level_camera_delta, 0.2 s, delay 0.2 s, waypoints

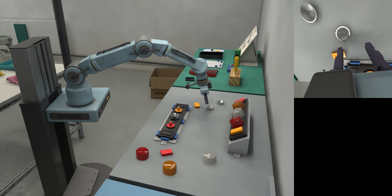R 315 646 1351, 22 97 -3, -12 -1 -99, 50. Base. Camera 719, -2 42 91, 100 4 0

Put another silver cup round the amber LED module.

R528515517501497504500 B500500500
